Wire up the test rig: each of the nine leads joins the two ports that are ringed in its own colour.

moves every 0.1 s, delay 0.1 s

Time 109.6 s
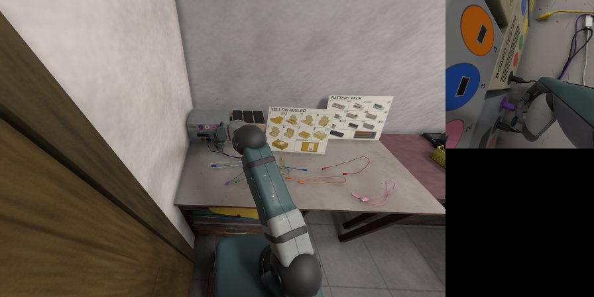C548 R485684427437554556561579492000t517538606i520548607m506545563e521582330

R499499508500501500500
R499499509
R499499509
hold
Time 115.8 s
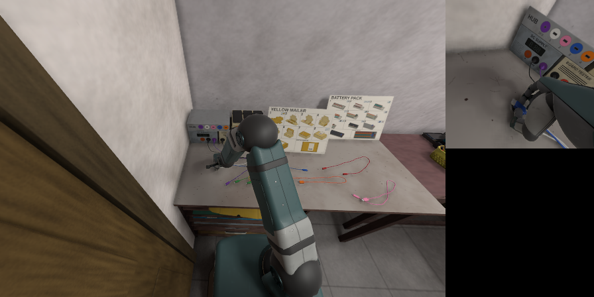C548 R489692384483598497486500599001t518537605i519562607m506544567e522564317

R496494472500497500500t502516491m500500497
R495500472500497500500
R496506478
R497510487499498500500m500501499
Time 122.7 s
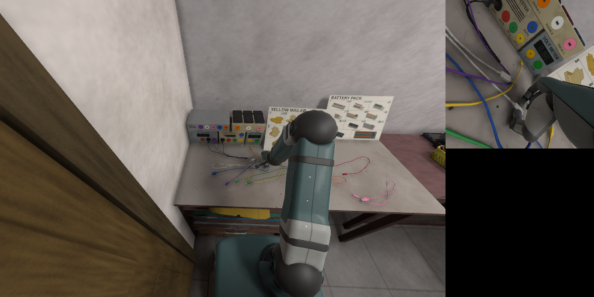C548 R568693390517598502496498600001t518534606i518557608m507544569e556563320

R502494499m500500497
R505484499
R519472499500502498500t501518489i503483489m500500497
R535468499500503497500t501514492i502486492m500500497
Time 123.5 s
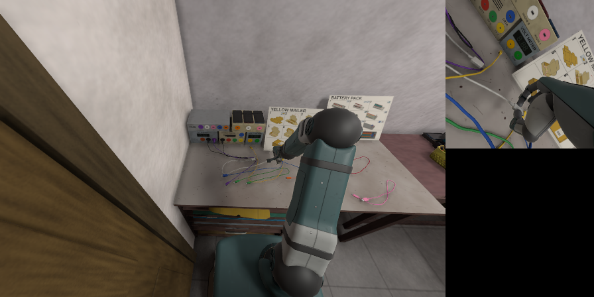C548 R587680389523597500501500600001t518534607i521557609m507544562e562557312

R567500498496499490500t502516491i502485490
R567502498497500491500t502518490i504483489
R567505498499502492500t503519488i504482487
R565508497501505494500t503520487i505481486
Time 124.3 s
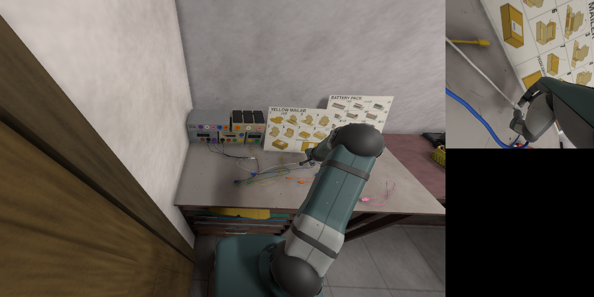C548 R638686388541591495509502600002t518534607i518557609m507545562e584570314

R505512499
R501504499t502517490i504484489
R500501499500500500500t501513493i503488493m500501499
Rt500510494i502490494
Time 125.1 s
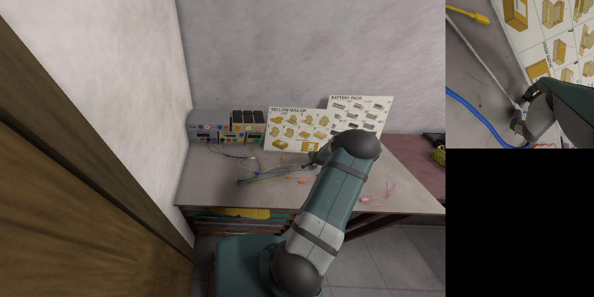C548 R643691388542591495512500599002t517534607i518557609m507546562e587575315

Rt500494500i499509499m500499510
Rt500493500i499509499m500499508
Ri499505500
Rt500498500
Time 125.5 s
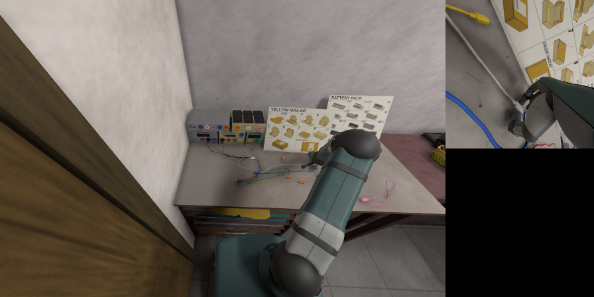C548 R643691388542591495512500599010t518530607i518565607m507544572e587575315

hold
hold
hold
R500496500
R500488500
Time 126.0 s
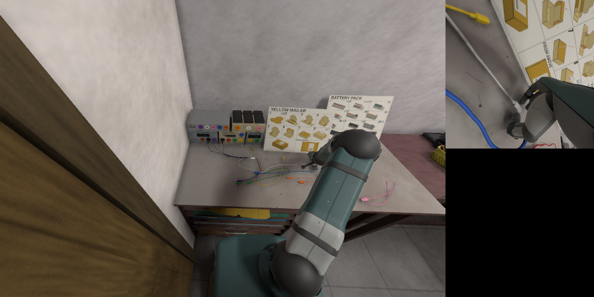C548 R643691388542591495512500599012t518528607i517566608m507544574e587575315

R499480500
R497477500
R496480501500499500500
R498489500
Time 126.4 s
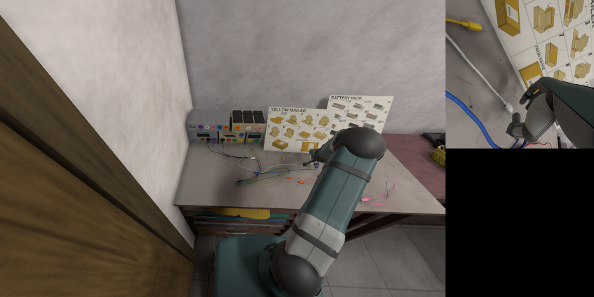C548 R642686388542591495512500599012t518528607i517566608m507544574e586570313

hold
R500500500
hold
hold
R493498502500499500500
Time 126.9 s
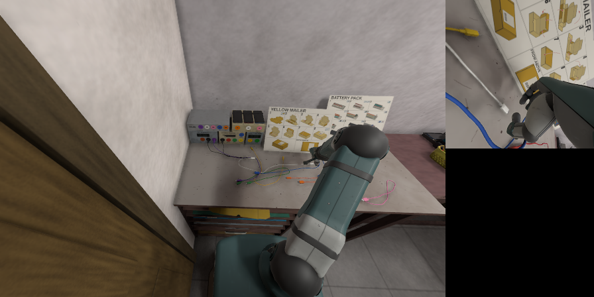C548 R641682388542591495511500599012t518528607i517566608m507544574e585568312

R483495504500497500500t500501500
R467490507500495500500t500504499i501497499
R454486508501494501500t500501500i500499500
R446485508505501507500t500504498i501496498m500500499
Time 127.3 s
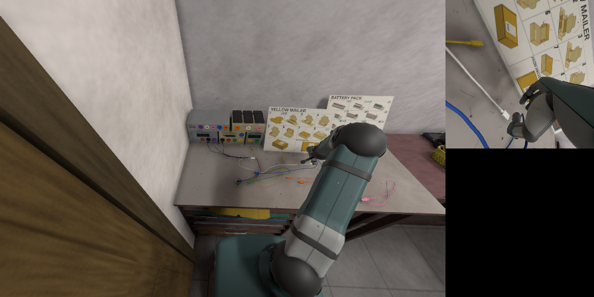C548 R637681389542591496508500600012t518528607i517566608m507544574e581566312

R442489508509509515500t500499500i500500501m500500501
R441493508512516521500t500503499i500497499m500500499
R440494508513518524500t500506498i501494498m500500497
R440493508514518524500t500499501i500500501m500500501
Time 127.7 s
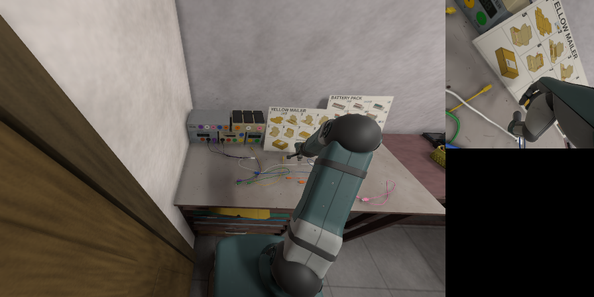C548 R615676392530595503514492599008t518530606i518564607m507544574e572559311

R440494510514517524500
R442501515512516524500i499504502
R444509521510514524500
R447517526508513524500
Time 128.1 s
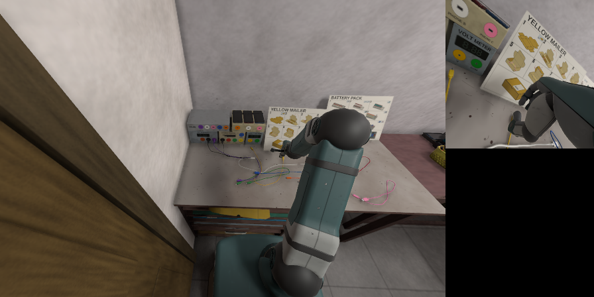C548 R590673397499598519542483589007t518531606i518563608m507543574e563556311

R449521529507512523500
R453523530506511521500
R458523528505510519500
R468519521504507515500
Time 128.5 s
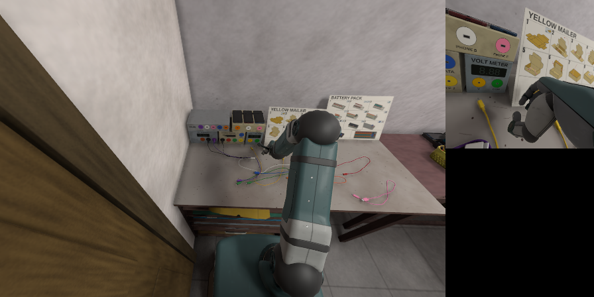C548 R566681409470590533563493577009t518530606i518564608m507544574e557564320

R479513514503505510500
R490506507
hold
hold
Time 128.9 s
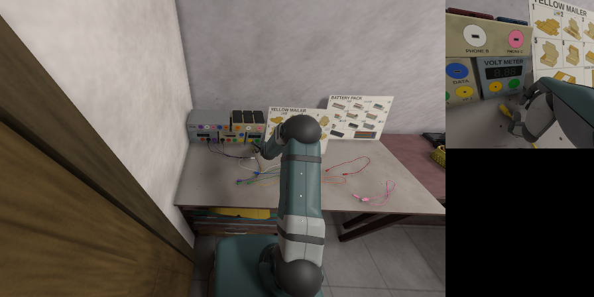C548 R556687416460583539569500572009t518530606i518564608m507544574e554571326

hold
R495499504500499500500t500497500i500503500
R490499508500498500500
R487504511499497500500
R488509511499497500500
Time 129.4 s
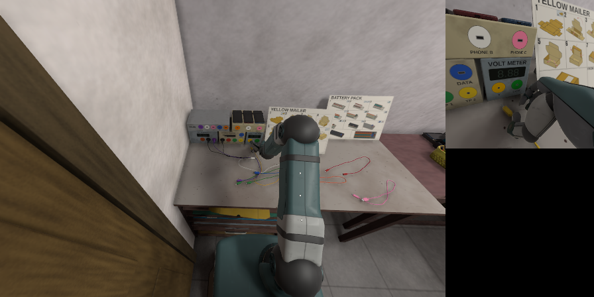C548 R554687418459583539568500573012t518528606i518566608m507544574e553571327

R492513507
R497514503t500505500i501495500
R499510500i500495500
R500504501i500495500
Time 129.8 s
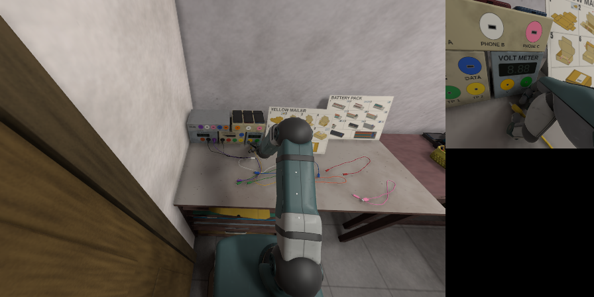C548 R551691420458583537566500575012t518528606i518566608m507544574e551576330

Ri500495500
R500501500t500501500i501495500
Rt500502500i501495500
Rt500503500i501495500
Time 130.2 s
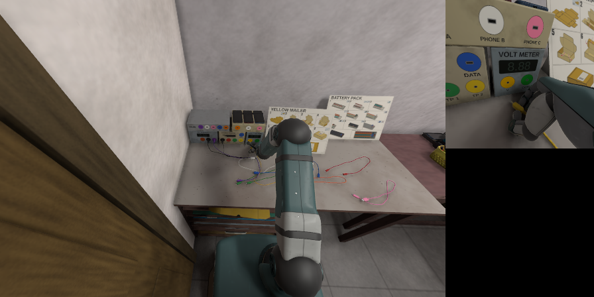C548 R551693421458583537566500575004t518532607i518560608m507544574e551577330

R500500501t500499499i500499499
Rt500506497i501494496m500500498
Rt501512493i502488492m500500497
Rt501511495i502490494m500500497
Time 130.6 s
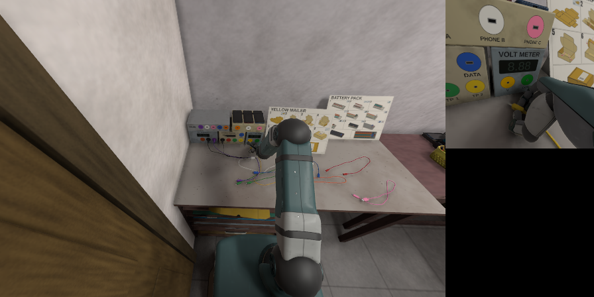C548 R551693421458583537566500575002t518533606i519557608m507544574e551577330

Rt501508497i501492496m500500497
Rm500500497
Ri500492496m500500497
R500499499m500500497
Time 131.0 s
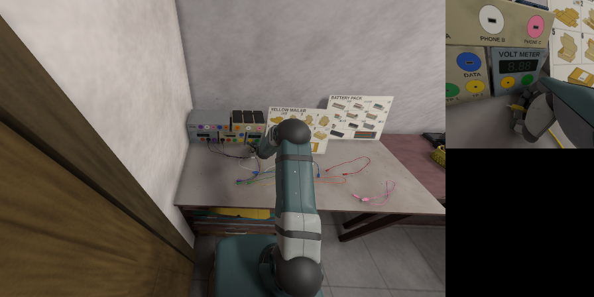C548 R551693421458583537566500575001t518534606i520556607m507544572e551577330

R500493499499501502500
R499486497498504505500t501509496i502491495m500500497
R499481493495510511500
R498481489492516517500
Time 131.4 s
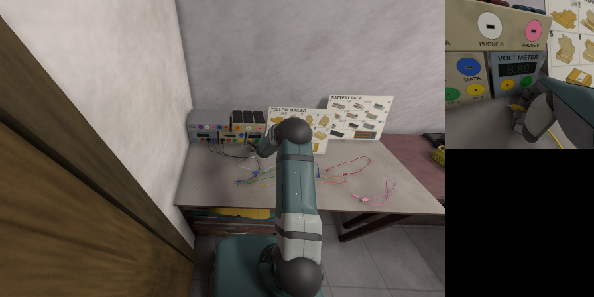C548 R550690420457582537568503573001t518534606i519556608m507545569e551575329

R498483488490521521500m500500497
R497484490489524522500
R496484493488525522500m500500497
R494483496488526520500t501510495i501490494m500500497
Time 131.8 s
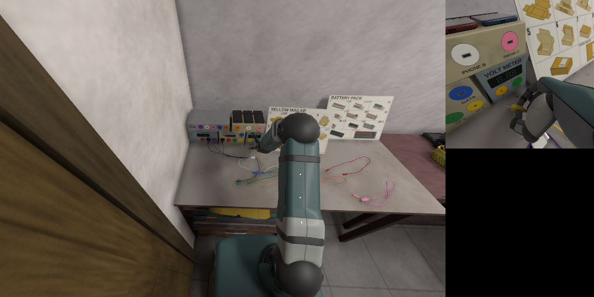C548 R549682416446574541581531550001t517535606i520556608m507545566e551567324

R494489495488527519500t502512494i502488493
R495498494487527517500t502514493i502486492
R497509502487525515500t502515492i503485490
R498515512489522512500t503517490i504483488
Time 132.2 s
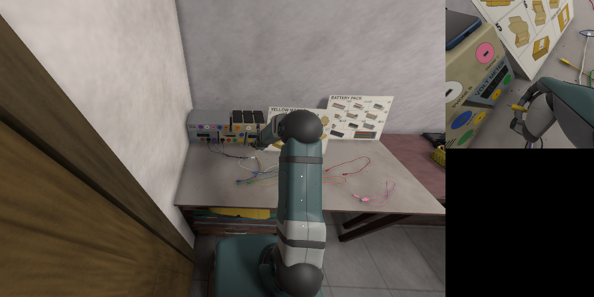C548 R547678415443566549581557517001t517535606i518556608m507545563e549564321

R499515518493515507500t503519489i504482487
R500510518
R501504512499501501500
Rt502516491i503485490
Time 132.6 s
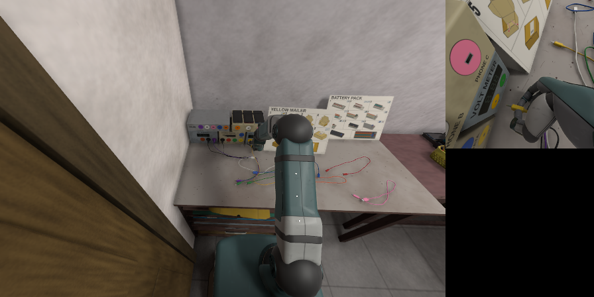C548 R546683419448565555572568488000t517535606i519555609m507545563e548571327

R500500500500500500500t502511494i503489493m500501499
Rt501509496i502491495
hold
Ri502491494
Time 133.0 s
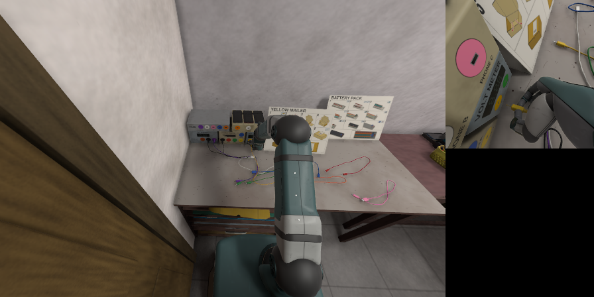C548 R546683421448566554572568487001t517535606i518555609m507546562e548572327

hold
hold
hold
hold
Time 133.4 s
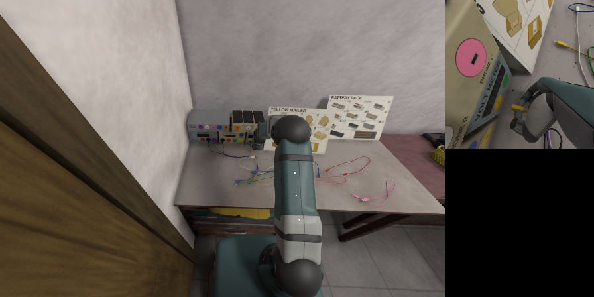C548 R546683421448566554572568488001t517535606i519556609m507546562e548572327

R501499503505500500500
R502499505509500500500
R502499507508501500500
R501500507505501500500
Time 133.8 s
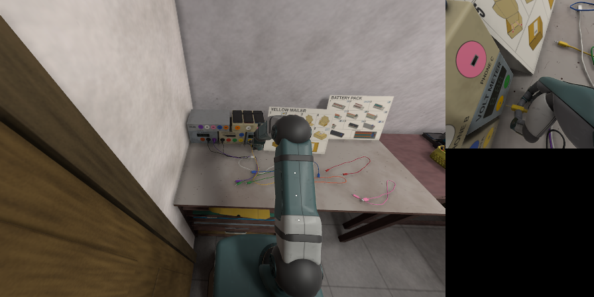C548 R547683423448562558572568492001t517535606i519556609m507546562e548572327

R501500506503500500500
R500500505
R500500504
R500500504
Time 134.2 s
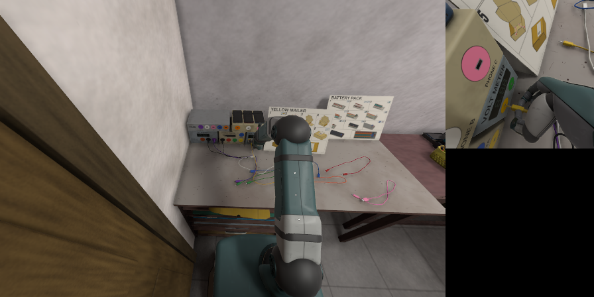C548 R547683425448559562572569495001t517535606i519556609m507546562e548573328

R500501504
R499501503
R499501502
hold
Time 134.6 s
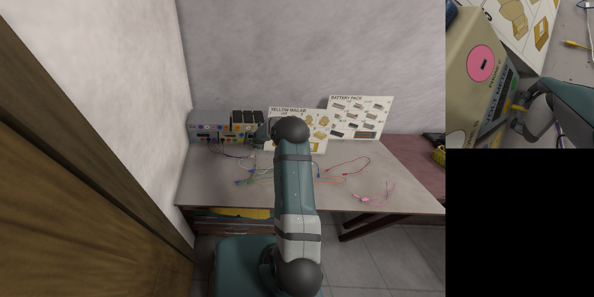C548 R547683427448559562572569495001t517535606i519556609m507546562e548574329

R500500501t502511494i502489493m500499501
Rt503513493i503487492
Rt503514492i502486490
Rt503515491i501484488
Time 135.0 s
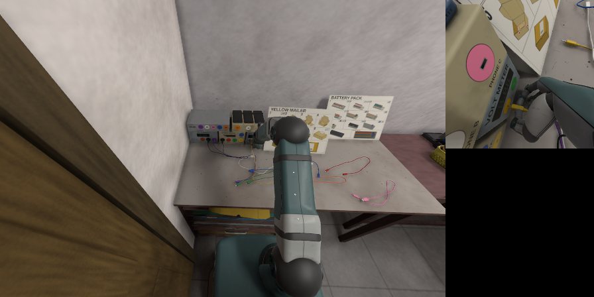C548 R547684427448559562572569495000t517535606i522556609m507545563e548574329

Rt503515492i503484489
Rt502511495i503488493m500501499
Rt502509496i502491494
hold
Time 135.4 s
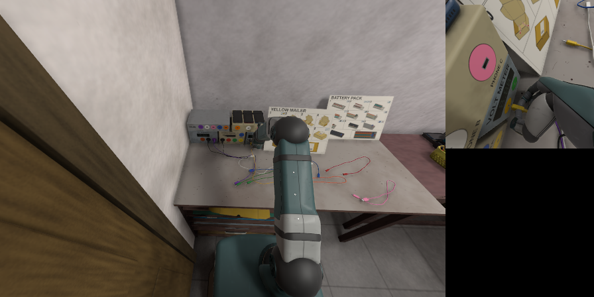C548 R547683427448559562572569495000t517535606i518556608m507545563e548574329

hold
R500500502
R500500503
R500500505
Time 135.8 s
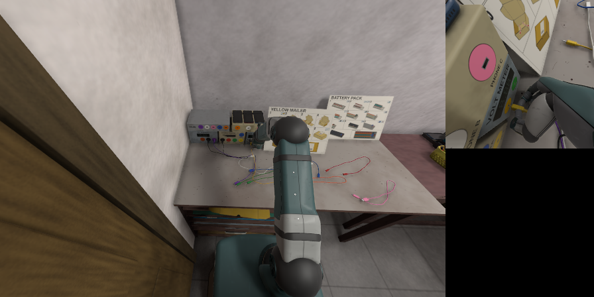C548 R547683427448559562572569495001t517535606i519556608m507546562e548574329

R500500505i502490494m500499501
R500500506t502512494i502488493
R500500506t503513493i503486491
R500499506t503515492i502485490
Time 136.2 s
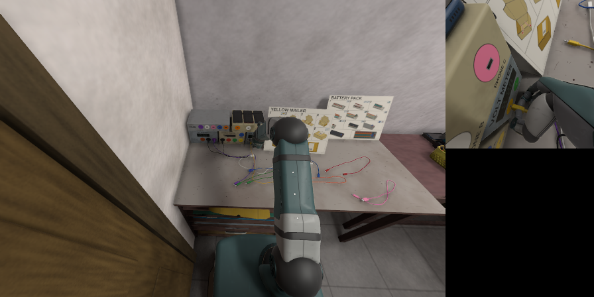C548 R547684429448559562572569495000t517535606i520556608m507545563e548575330

R500498506t503517490i502483488
Rt504519489i504482487
hold
hold
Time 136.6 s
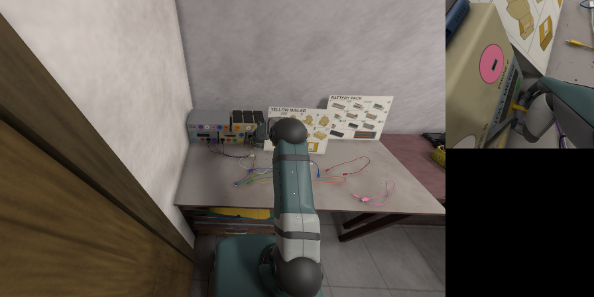C548 R547684430448559562572569495000t516535606i518556608m507545563e548576330

R500499503t502510495i502490494
R500499502t500499500i500499500
Rt500498500i500502500
R500499500t500495502i499504500
R503496493500499499500t500495501i499505500
R506491484500497498500t500499500i500501500
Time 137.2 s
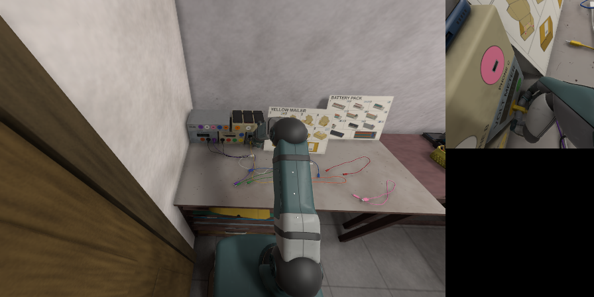C548 R547684429448559562572569495005t516532607i518559609m507545563e548576330

R510484475501488492500t500490500i499512499m500499505
R512480471503479487500t501492500i499512499m500498507
R511480473503473483500m500499509
R508483479502470481500
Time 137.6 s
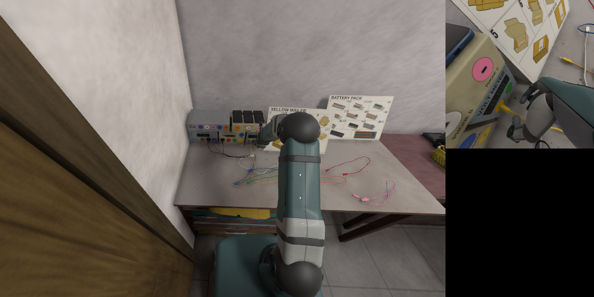C548 R551677419445565553580559512018t516523607i517570608m507543568e550567324

R509486484502469480500m500501504
R513487486502470479500
R519489487501470478500m500500502
R524490489500471477500
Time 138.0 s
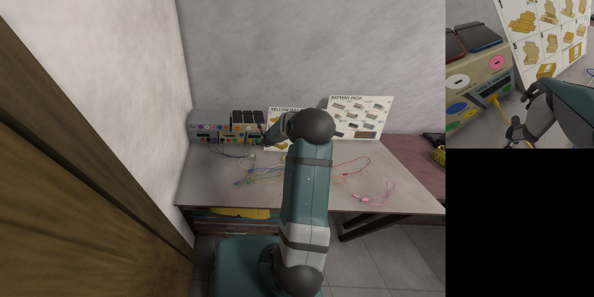C548 R556672411448579532581534548021t517522607i517572608m507544573e552560317

R529493490499471477500
R533494491498472476500
R533498492499472476500
R531501493500473475500
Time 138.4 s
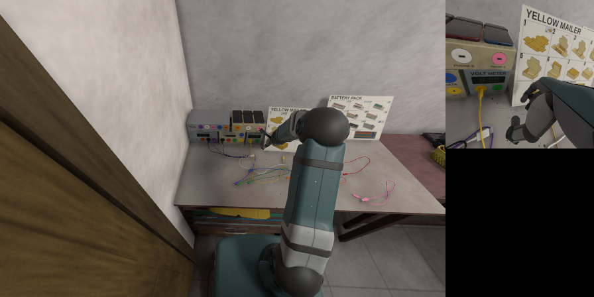C548 R568670407468594513562511577021t517522607i517572608m507543574e556557314

R528505493501473475500
R525507493502474474500
R522510494503474474500
R520511494503475473500
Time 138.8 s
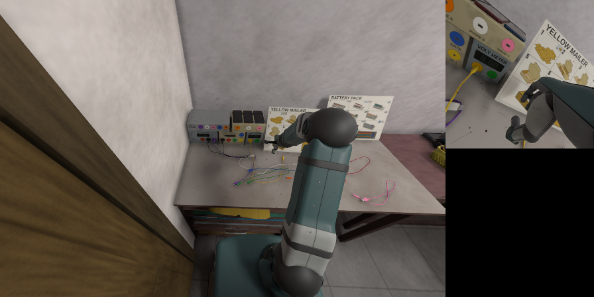C548 R579671404495600508534494594021t517522607i517572608m507543574e560557313

R518512493503476472500
R518513493503477471500
R517514493502478470500
R516515493502479470500
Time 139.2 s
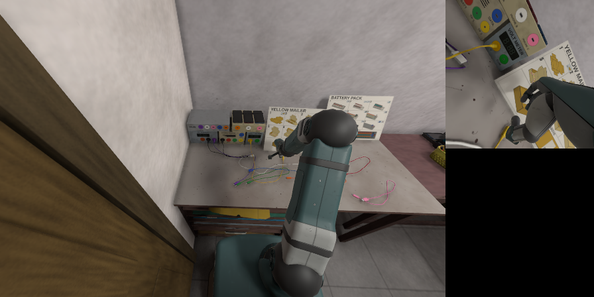C548 R589676402534592518491484598021t517522607i517572608m507543574e562559314

R514515493502481470500
R513514494502484472500
R510511495502488478500
R507508496501492485500
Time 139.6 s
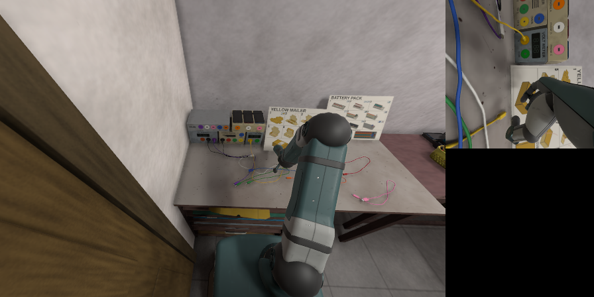C548 R596682400561572532462491592021t517522607i517572608m507543574e565564318

R504504498500496492500
hold
hold
hold
R504502501501501501500i500499500
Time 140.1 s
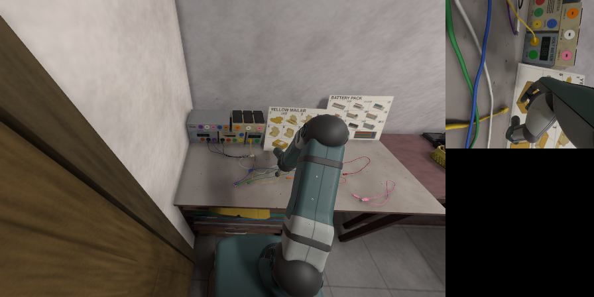C548 R597683399567565536456495590021t517522607i517572608m507543574e566567320

R508506503501502501500
R509513503
R508517503500501500500
R505516502
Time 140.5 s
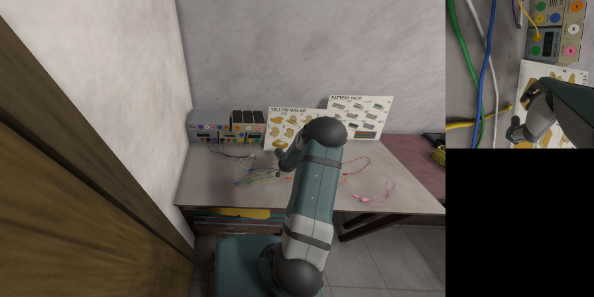C548 R600686400567566535458494591020t517522607i517571608m507543574e567569322

R502513501t501505500i501495500
R500508500
R500504500i500495500
Ri500495500
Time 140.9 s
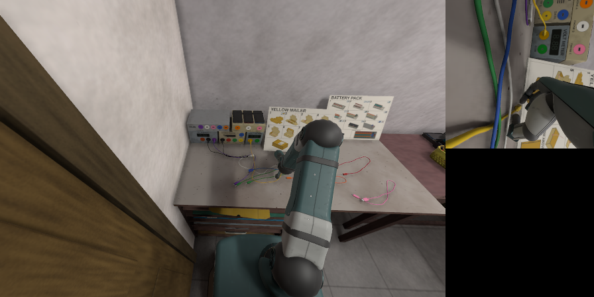C548 R601691400567565535459494591014t517526607i518567608m507543574e569574325

R500501501t500502500i500495500
Ri500499500
Rt500501498i501497498m500500499
Rt501510496i502489495m500500497
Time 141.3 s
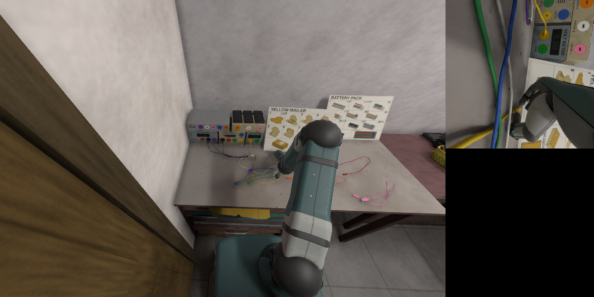C548 R601691401567565535459494591011t517528607i518564608m507543574e569574325

R500500501t502517493i503483491
Rt501512495i502488494m500500497
R500500501t501506498i501494498m500500497
Rt501504499i501495499m500500497
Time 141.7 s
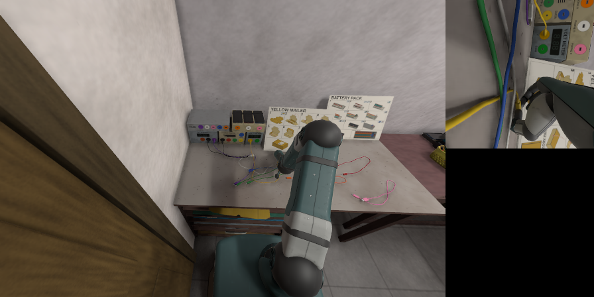C548 R601691401567565535459494591001t518534604i519557605m507543571e569574325

Rt501505499i501494499m500500497
Rt500506498i501493497m500500497
Rt500508497i501491496m500500497
Rt501509496i502490495
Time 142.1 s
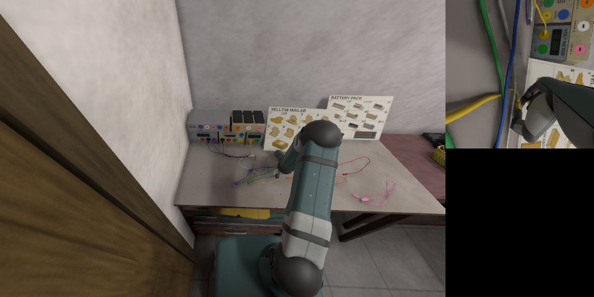C548 R601691401567565535459494591000t518535605i519557607m507544567e569574325

R501500500t500505498i501494497m500500501
Rt500499500i500502499m500500505
Rt500495502i499507500m499500506
Rt500494503i499508501m499500505
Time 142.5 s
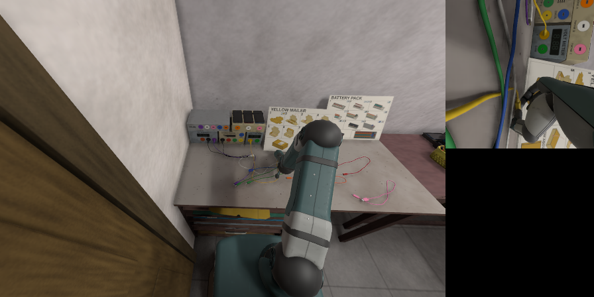C548 R601691401567565535459494591001t518534605i519558607m507543569e569574325

Rt500494502i499507501m500500504
Ri500503500
Rt500497500
Ri500499500
